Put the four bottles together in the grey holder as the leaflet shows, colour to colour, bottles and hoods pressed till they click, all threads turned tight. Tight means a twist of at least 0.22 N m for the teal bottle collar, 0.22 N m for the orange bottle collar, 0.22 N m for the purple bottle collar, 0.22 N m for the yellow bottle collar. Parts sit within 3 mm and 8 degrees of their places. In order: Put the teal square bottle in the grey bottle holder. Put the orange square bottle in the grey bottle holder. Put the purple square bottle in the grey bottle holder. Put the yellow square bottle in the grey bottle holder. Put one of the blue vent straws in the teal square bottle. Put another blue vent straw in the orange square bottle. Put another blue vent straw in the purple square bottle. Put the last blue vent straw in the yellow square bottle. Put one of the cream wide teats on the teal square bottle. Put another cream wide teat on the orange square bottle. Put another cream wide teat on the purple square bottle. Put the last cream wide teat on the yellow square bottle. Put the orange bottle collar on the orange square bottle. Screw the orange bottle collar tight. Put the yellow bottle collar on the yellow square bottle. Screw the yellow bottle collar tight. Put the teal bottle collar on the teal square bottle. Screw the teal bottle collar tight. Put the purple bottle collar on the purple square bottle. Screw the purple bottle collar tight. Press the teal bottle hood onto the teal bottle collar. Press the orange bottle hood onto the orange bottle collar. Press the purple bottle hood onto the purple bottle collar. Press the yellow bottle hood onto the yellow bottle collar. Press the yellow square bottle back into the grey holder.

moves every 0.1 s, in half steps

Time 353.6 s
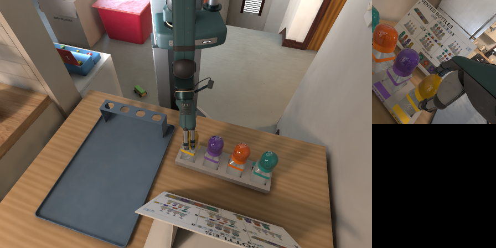C552 R505660359510599489493489401068t515505624i521588626m504588625e497533435

Rt500502500
hold
Rt500501500
hold
R500508500507500500500
R500520497519500501500
R500532497519500501500
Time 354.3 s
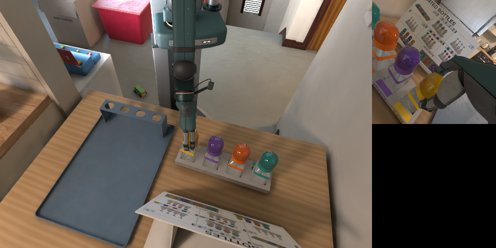C552 R505662359510599495493496400067t515506624i521588626m504588625e497534433

R500540497509500501500
R500536500
hold
R500502500500500500500
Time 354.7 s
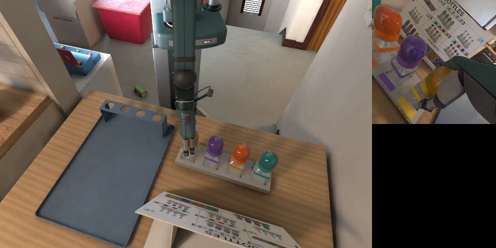C552 R505668359509600499493500400067t515506624i521588626m504588625e497538429

hold
Rt500505500i500496500m500495500
hold
Ri500496500m500495500
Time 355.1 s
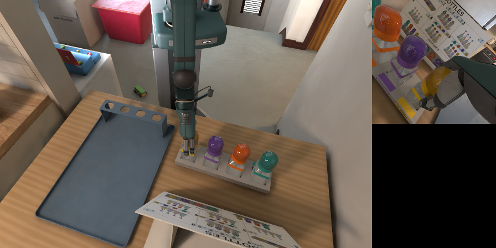C552 R505668359509600499493500400060t515509624i521585626m504584625e497538429

Rt500504500i500496500m500495500
Rt500504500i500495500m500495500
Rt500504500i500495500m500495500
Rt500504500i500495500m500495500
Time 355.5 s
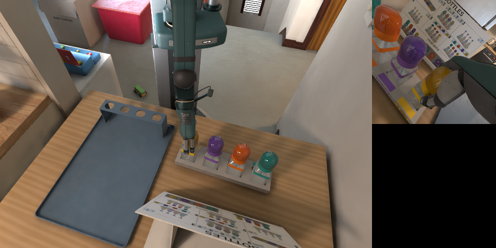C552 R505668359509600499493500400051t515513624i521579626m504578625e497538429

Rt500504500i500495500m500495500
Rt500499500i500499500m500499500
Rt501514498i499491499m500496499
Rt502530493i499482496m500492497
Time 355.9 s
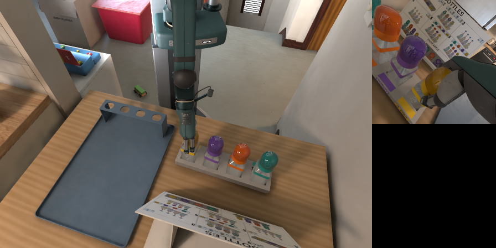C552 R505668359509600499493500400047t515514624i521577626m504576625e497538429

Rt503540488i499475493m500488496
Rt503537489
Rt504538488i499473492m501486496
hold
hold
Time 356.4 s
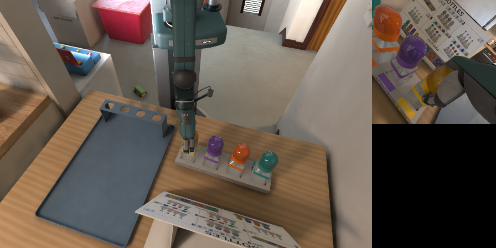C552 R505668359509600499493500400042t515518624i521575625m504574625e497538429

hold
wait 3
R502504501
R502506501
R502506501
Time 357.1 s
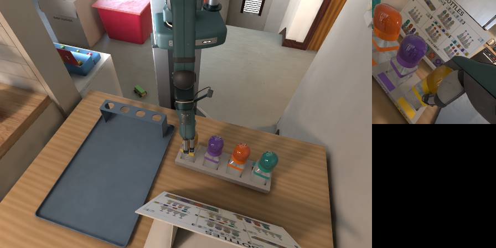C552 R505669359509600499493500400042t515518624i521575625m504574625e497539428

hold
hold
R502504501
R502508501
hold
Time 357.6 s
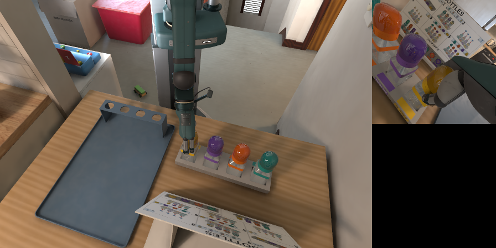C552 R505669359509600498493499400041t515518624i521575625m504574624e497539428

hold
R500502503
hold
R503512502
R503522502
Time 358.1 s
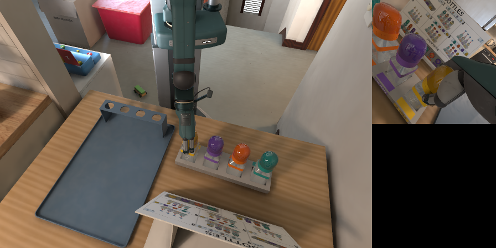C552 R505670359509600498493499400041t515518624i521574625m504574624e497539428

R502528504
R502534504
hold
hold
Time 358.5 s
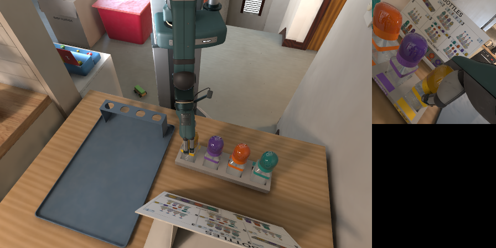C552 R505670359509599496493497400041t515518624i521574624m504573623e497540427

R500520503
R502508504
R502502504
R500500503t502529492i499481496m500490498
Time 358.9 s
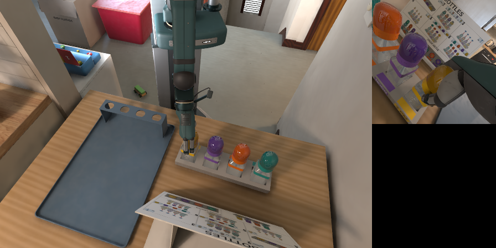C552 R505670359509600497493498400041t515518624i521574625m504574624e497539428

Rt501510498i500493499m500496499
Rt500499500i500501500m500501500
Rt500497500i500503500m500503500
Rt500495500i500504500m500505500
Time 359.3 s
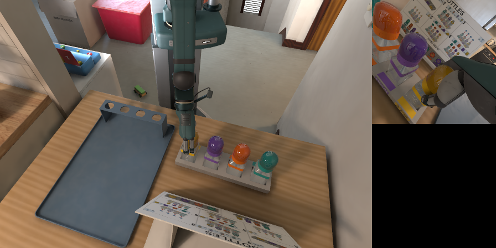C552 R505670359509600499493499400046t515515624i521577625m504576624e497539428

Rt500487500i500513500m500514501
Rt500490500i500514500m500510501
Rt500495500i500509500
Ri499500500
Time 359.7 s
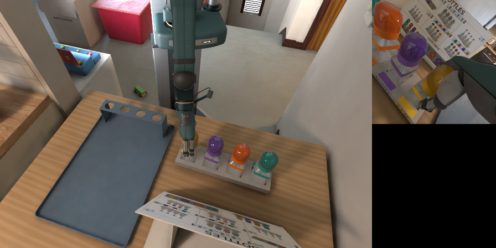C552 R505670359509600499493500400067t515506624i521589625m504586625e497539428

Ri500497500m500501500
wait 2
R500496500
R500494500
hold
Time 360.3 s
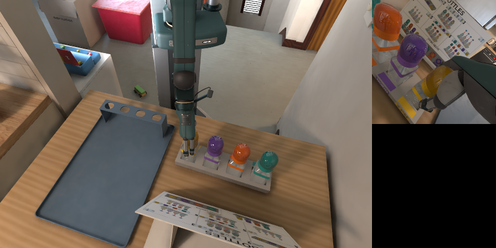C552 R505669359509600499493500400067t515506624i521587625m504587625e497539428

hold
hold
hold
R500476500t500496500i500504500m500505500
R500448500
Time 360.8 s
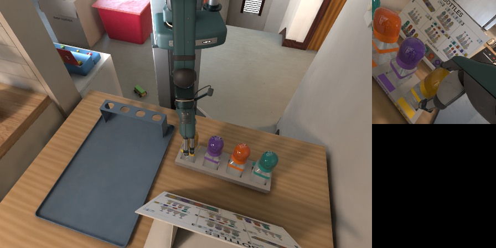C552 R505666359509600499493500400071t515504624i521589625m504590625e497537430

R500424503
R500412503
R499408502
R498412506
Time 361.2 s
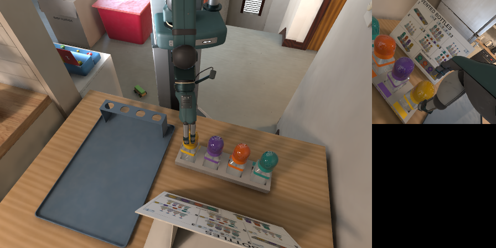C552 R505646360509600499493500400075t515502624i521591625m504592625e496527443

R500430522
R497450542
R494466564
R493476580
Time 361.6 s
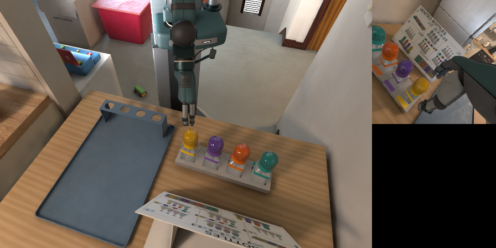C552 R504636371509600499493500400075t515502624i521591625m504592625e495520458

R493482576
R495486560
R497494532
R499500512
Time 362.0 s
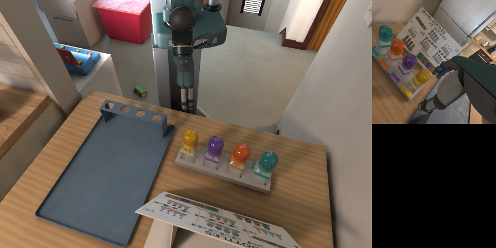C552 R503633382509600499493500400075t515502624i521591625m504592625e495517471

hold
hold
hold
hold
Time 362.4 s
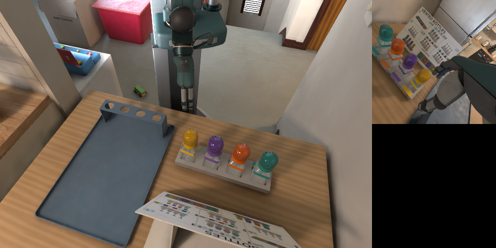C552 R503634382509600499493500400075t515502624i521591625m504592625e495517471

hold
hold
hold
hold
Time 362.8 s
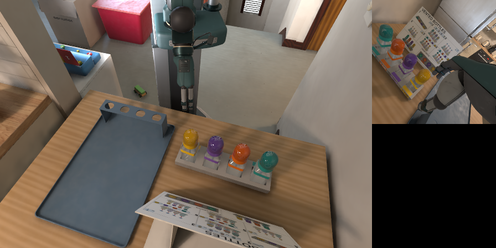C552 R503634382509600499493500400075t515502624i521591625m504592625e495517471

done
